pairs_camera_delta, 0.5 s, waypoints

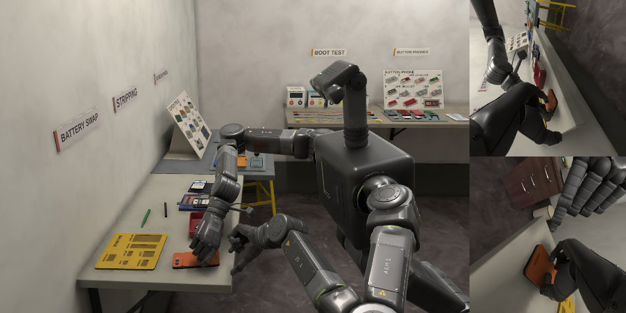R -103 304 1071, -49 83 28, 7 35 -93, 12, tips 14 28 104, 18 67 104, 6 44 70, -10 41 62, -21 40 56. L -4 279 995, -66 71 24, 8 38 -92, 52, tips 15 -1 124, 15 -92 126, 6 -44 74, -10 -40 66, -21 -39 59. Base. Camera 678, -1 -93 -37

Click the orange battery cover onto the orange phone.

R: position x=-1 y=-13 z=+2 rotation rx=+1.2 ry=+0.2 rz=-0.3 grip=+6 thumb thumb_x=+2 thumb_y=-5 thumb_z=+3 index index_x=-1 index_y=+2 index_z=+4 middle middle_x=+0 middle_y=+0 middle_z=+3 ring ring_x=+0 ring_y=+0 ring_z=+3 little little_x=+1 little_y=-1 little_z=+3 | L: position x=+6 y=-15 z=-15 rotation rx=+0.0 ry=+0.0 rz=+0.0 grip=+20 thumb thumb_x=+0 thumb_y=+14 thumb_z=-1 index index_x=+0 index_y=-13 index_z=-2 middle middle_x=+0 middle_y=+0 middle_z=+0 little little_x=+0 little_y=+0 little_z=+0 | base forward=+0 left=+0 turn_left=+0.0
